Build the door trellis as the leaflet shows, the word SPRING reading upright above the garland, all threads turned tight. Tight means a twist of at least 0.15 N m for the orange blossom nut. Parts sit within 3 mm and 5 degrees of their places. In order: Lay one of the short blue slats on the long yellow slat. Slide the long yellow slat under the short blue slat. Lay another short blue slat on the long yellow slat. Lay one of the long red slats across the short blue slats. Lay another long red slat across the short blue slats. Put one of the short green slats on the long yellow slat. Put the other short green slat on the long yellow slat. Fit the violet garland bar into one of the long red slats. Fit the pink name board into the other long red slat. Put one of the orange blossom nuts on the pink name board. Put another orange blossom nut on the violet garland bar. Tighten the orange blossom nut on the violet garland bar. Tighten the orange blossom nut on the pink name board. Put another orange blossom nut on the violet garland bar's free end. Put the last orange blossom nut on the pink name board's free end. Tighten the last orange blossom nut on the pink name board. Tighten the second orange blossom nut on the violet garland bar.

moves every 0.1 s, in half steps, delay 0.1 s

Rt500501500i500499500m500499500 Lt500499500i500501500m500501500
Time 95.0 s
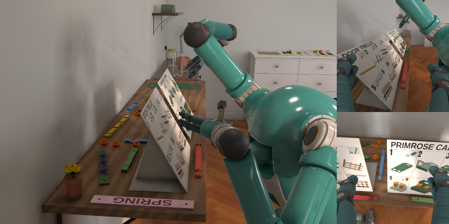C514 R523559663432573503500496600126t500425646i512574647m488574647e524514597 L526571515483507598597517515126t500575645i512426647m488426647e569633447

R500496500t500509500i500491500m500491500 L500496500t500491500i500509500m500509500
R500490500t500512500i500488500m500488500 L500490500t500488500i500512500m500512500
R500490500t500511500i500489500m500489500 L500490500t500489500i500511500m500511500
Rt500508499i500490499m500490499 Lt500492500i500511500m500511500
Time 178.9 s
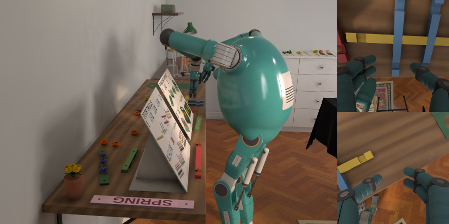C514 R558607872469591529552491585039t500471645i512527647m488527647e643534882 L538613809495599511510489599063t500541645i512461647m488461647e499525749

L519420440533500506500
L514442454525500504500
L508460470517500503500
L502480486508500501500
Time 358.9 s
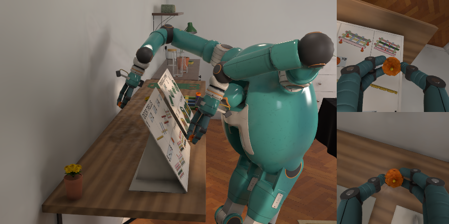C514 R449592652459590487474502597022t500480645i512519646m488519646e498522728 L520593543461591486515491402022t500520645i512480646m488481646e595517503

B497495499
B495491498
B493487497
B491484497
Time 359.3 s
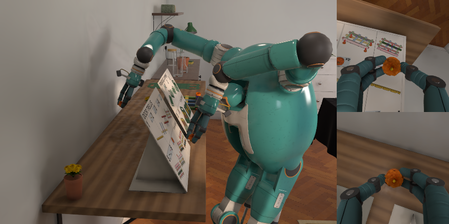C514 R450592656459590487475502597022t500480645i512519646m488519646e498522730 L520593546461591486515491401022t500520645i512480646m488481646e595517506

B489481497
B487478496
B485475495
B484472494
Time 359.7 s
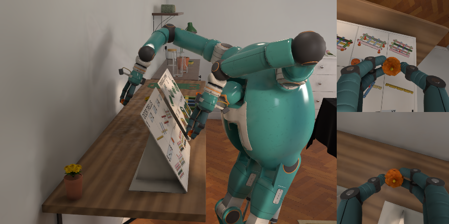C514 R451592667459590487476502597022t500480645i512519646m488519646e500522740 L520593557460591486513491401022t500520645i512480646m488481646e595517515

B483470494
B482468494
B481466494
B480464493
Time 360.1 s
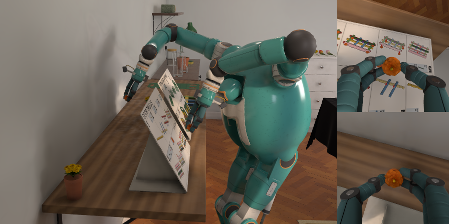C514 R453592686458590488478502597022t500480645i512519646m488519646e504522757 L520593574460591487512491401022t500520645i512480646m488481646e594517530

B479464493
R499500502 B478463493
R500500500 B478462492
B478461492
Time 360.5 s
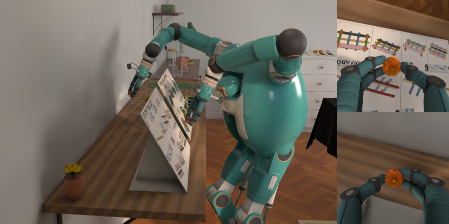C514 R456592708458590489480502598022t500480645i512519646m488519646e508522778 L521593594460591488509491401022t500520645i512480646m488481646e594517548

B478461493
B478462493
B479464493
B480465493
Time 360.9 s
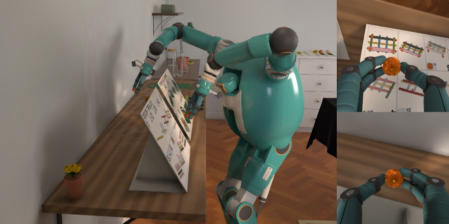C514 R460592731458590490482503598022t500480645i512519646m488519646e514522799 L522593616460591489507491401022t500520645i512480646m488481646e594517568

B481467493
B482468494
B483470494
B484472495
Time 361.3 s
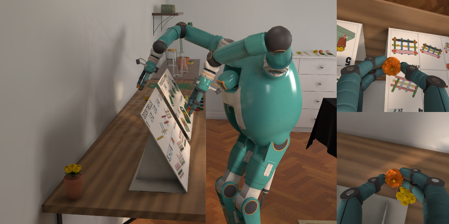C514 R464592750458590491484502599022t500480645i512519646m488519646e519522818 L524593634459591490505491401022t500520645i512480646m488481646e595517585

B486475495
B487478496
B489481496
B491485497
